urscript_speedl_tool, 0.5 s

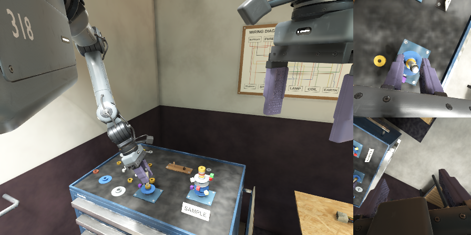R 171 87 244, 0 100 0, 31 0 -95, 94. L -129 459 617, 43 90 -8, -17 0 -98, 30. Base. Camera 542, -1 33 94, 100 3 0

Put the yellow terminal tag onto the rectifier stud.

speedl(in_tool([0.000, 0.000, 0.000, 0.00, 0.00, 0.00]), a=5) # right
rq_move(0) # right
speedl(in_tool([0.030, -0.057, -0.116, 0.00, -0.09, 0.01]), a=5) # left
rq_move(173) # left
set_base([0.000, 0.000, 0.000])
